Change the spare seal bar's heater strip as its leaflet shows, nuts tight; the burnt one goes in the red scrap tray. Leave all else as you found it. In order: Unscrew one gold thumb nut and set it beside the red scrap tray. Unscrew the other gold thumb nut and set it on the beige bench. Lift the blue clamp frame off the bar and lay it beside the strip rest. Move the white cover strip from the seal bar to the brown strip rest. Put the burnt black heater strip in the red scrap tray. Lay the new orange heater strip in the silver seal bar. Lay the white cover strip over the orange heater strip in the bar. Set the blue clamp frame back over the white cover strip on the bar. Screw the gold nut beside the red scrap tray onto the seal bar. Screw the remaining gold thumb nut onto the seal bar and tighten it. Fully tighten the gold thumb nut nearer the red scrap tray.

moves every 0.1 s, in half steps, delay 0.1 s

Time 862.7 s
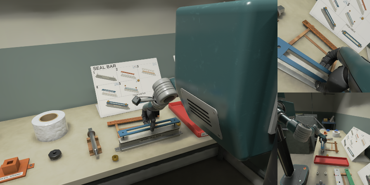C522 R507610431500600500465500594035t515521624i524571625m507571625r490543556l478542551e595548428

R475454523501506498500
R456458544499512497500
R447486553498514499500
R450518550500514500500t503523494
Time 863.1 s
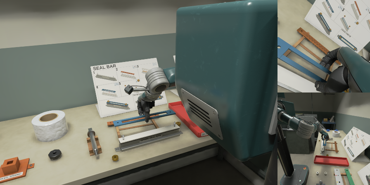C522 R501602438500600499470501596035t515521624i524571625m507571625r490543556l478542551e590543430

R466546530e463518491
R483560511e481524489
R496556501e491526488
R501544498e495524490
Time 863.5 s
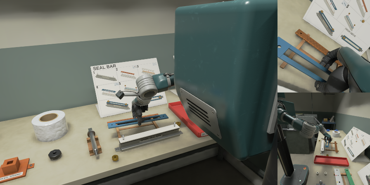C522 R495612444501600499475501597035t516521624i524571625m507571625r490543556l478542551e582547429

R501524498e498512495
R499508497e498502499
hold
hold
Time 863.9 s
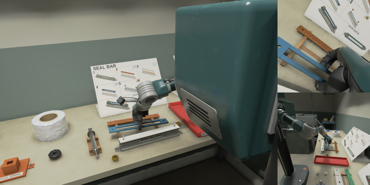C522 R495617445500600500475500597035t516521624i524571625m507571625r490543556l478542551e582549428

R500512500
R501526504
R501532503
R499526502
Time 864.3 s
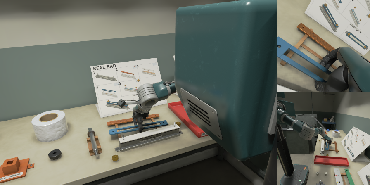C522 R495621445501600500475501597035t516521624i524571625m507571625r490543556l478542551e582551427

R498514499
R499504497
hold
hold
R499500497
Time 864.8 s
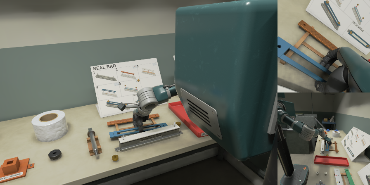C522 R495624446500600500475500597035t516521624i524571625m507571625r490543556l478542551e581553426

R499506497
R499508497
R499508497
R499508497
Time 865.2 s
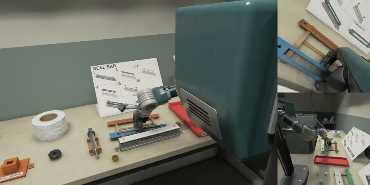C522 R495625446500600500475500597035t516521624i524571625m507571625r490543556l478542551e581554425

R499508497
R499498497
hold
hold
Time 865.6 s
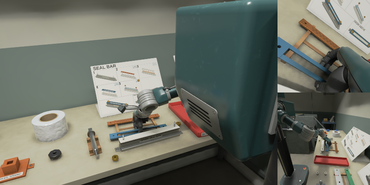C522 R495626445500600500475500597035t516521624i524571625m507571625r490543556l478542551e581554425

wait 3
R501500498t502519495i499490498m499492497
Rt501507499i499496499m500497499
Rt500499500i500501500m500501500
Rt500499500i500501500
Rt500499500i500502500m500502500
Rt500498500i500502500m500502500
Rt500496500i500504500m500504500
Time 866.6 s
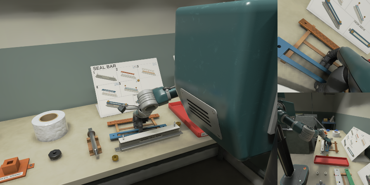C522 R495626446500600500475500597039t516519624i524573625m507573625r490543556l478542551e581554425

hold
Rt500498500r500498504l500499503
Rt499500500i500501500m500501500r500499504
R498498499r500498507l501498506
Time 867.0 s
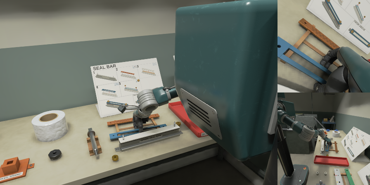C522 R495626446500600500475500597046t516515624i524576625m507576625r490542558l478541552e581554425

R498486499r500500504l500499504
R499470497r500500504l500500503
R501450498r500500502l500500502
R502432494r500500502
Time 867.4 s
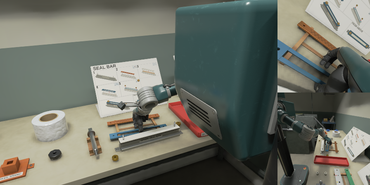C522 R495621446500600500475500597046t515516624i524577625m507577625r490541563l478540557e582553426

R514426480500496500500e525464518
R531430462500492500500t500502500i500499500m500499500r500499502l501499502e539466516
R545456446500488500500t500506500i499497500m499498500r500499501l501500501e550478510
R553486436500484500500t500502500i500499500m500499500r500499501l501500501e555494501
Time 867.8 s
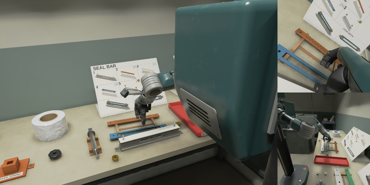C522 R500606440500600500471500596045t515517624i524576625m507576625r490541565l478539559e587546429

R542510449500488500500e542504496
R524520470i500501500
R507516486
hold
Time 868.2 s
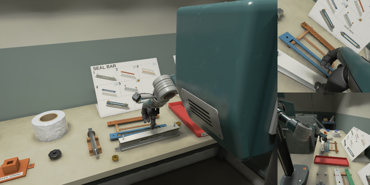C522 R507608431499600500465500594042t515518624i524575625m507575625r490540566l479539560e595546429

hold
R501500498
hold
R499500497
R497506497
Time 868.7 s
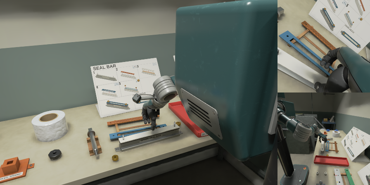C522 R508609431500600500465500594042t515518624i524576625m507575625r490540566l479539560e596547428

R497516497
R499526497
R499530497
R499532496
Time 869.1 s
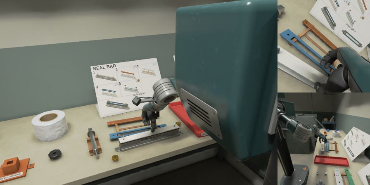C522 R507612431500600500465500594042t515518624i524576625m507575625r490540566l479539560e595549428

R499530497
R499524497
hold
hold
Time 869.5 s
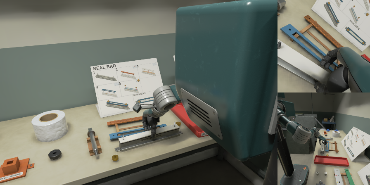C522 R507619431500600500465500594042t515518624i524576625m507575625r490540566l479539560e595552426

hold
Rt500505500i500495500m500495500
hold
Ri500495500
Rt500504500i500495500m500495500
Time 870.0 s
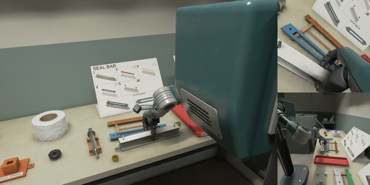C522 R507619431500600500465500594036t515521624i524572625m507572625r490540566l479539560e595552426

Rt500499500i500495500
Ri501500500m500495500
R499500497t501508498i500497499m499498499
Rt501518496i499494498m499495498r500500497l500500497
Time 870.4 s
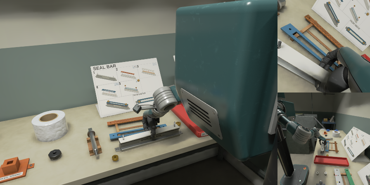C522 R507619431500600500465500594032t515521624i524569625m507568625r490540566l479539560e595552426

Rt502525493i498490497m499492496
Rt502523494r500500497l501500497
Ri499489497m500490496r500500497l501501498
Rl501501498
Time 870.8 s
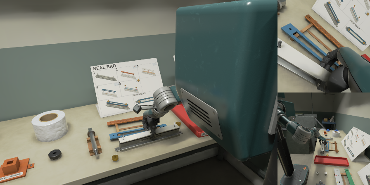C522 R507619431500600500465500594029t515525624i523568625m506568625r490540563l479539556e595552426

Rr500500497l500500498
Rr500500497l500500498
hold
R499498497r500501497l500501498
R499492497
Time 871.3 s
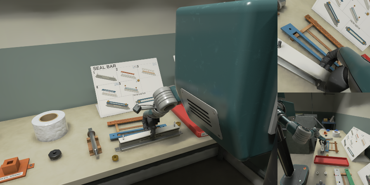C522 R507619431500600500465500594029t515525624i524568625m506568625r490540559l479540554e595552426

R499488497
R499486497r500501499l500501499
R499488497e500488506
R499490497
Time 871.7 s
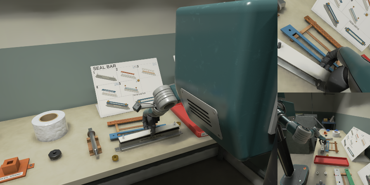C522 R507617431500600500465500594029t515525624i524568625m507568625r490541557l478541552e595552426

Rr500501499
hold
hold
hold
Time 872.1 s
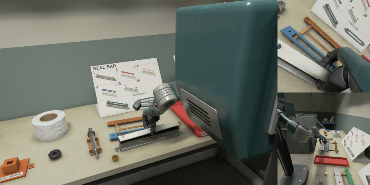C522 R507616431500600500465500594029t515525624i524568625m507568625r490542556l478542551e595550427

R499494497
R499490497
R500490500
R500492500
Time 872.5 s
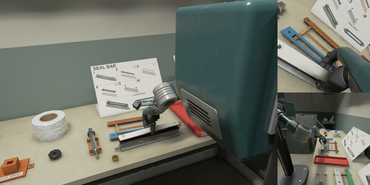C522 R507614431500600500465500594029t515525624i524568625m507568625r490542556l478542551e595550427

R499494497
hold
hold
hold
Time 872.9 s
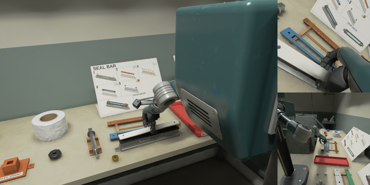C522 R507614431500600500465500594029t515525624i524568625m507568625r490542556l478542551e595549427

R499496497
R499492497
R499490497
R501490498
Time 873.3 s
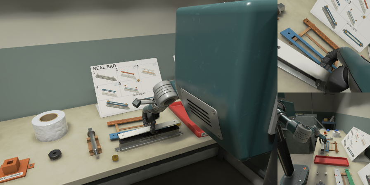C522 R507613431500600500465500594029t515525624i524568625m507568625r490542556l478542551e595549427

R501492498
hold
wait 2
R499496497
R499492497
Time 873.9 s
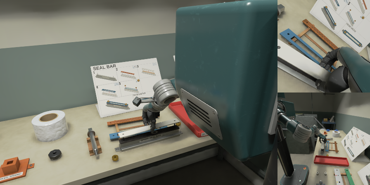C522 R508612431500600500465500594029t515525624i524568625m507568625r490542556l478542551e596549428

R499490497
hold
hold
R499498497
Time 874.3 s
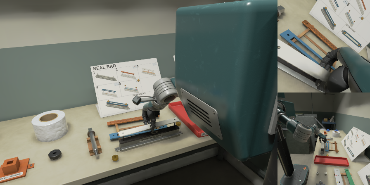C522 R507610431500600500465500594029t515525624i524568625m507568625r490542556l478542551e596548428

hold
R499492497
R498478499
R492464510
R478456532501502498500e484470513
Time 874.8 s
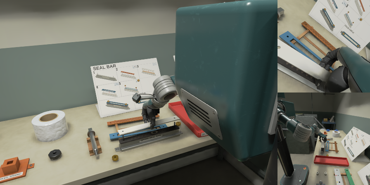C522 R507607431500600500465500594029t515525624i524568625m507568625r490542556l478542551e596547428

R462460556501506498500e474470514
R452478574500508500500e462478510
R448496583500510500500e456488505
R448504583502510501500e451496501
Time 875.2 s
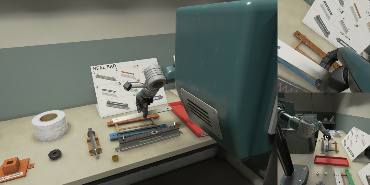C522 R499601445500600500469500595029t515525624i524568625m507568625r490542556l478542551e590542431

R455516571502508501500e450504497
R469534550t501522494r499501500
R481552527502502501500
R493562508502502501500
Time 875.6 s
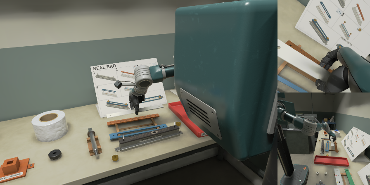C522 R491606460501600500474500596029t515525624i524568625m507568625r490543556l478542551e580542430

R498562499
R499552496
R499536496e492514493
R499516497
